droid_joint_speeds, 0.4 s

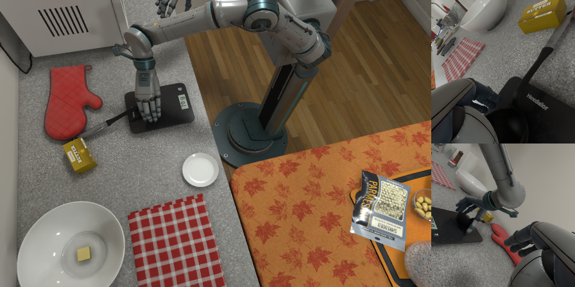R joints 153 65 54 135 73 50 -148, 458 -70 171, 29 19 -94, 78 52 35, 93, tips 15 -10 122, 21 103 119, 4 105 123, -13 105 119, -28 102 98. L joints 134 -3 17 69 -20 -88 127, 629 181 46, -10 -3 -99, -31 -95 5, 93, tips 15 10 121, 21 -105 119, 4 -106 122, -13 -106 119, -28 -102 98. Torso joints 732. Camera 635 724 849, -20 -38 -90, -95 31 8

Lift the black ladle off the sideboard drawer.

[0.00, 0.00, 0.00, 0.00, 0.00, 0.00, 0.00, 0.00, 0.000, 0.000, 0.000, 0.000, 0.000, 0.000, 0.000, 0.000, 0.000, 0.000, 0.000, 0.000, 0.000, 0.000, 0.000, -0.16, -0.04, -0.02, -0.21, 0.16, -0.24, -0.02, 0.00, 0.000, -0.001, 0.000, 0.000, 0.006, 0.002, 0.000, 0.010, 0.002, 0.000, 0.007, 0.000, 0.000, 0.004, 0.002, 0.000]
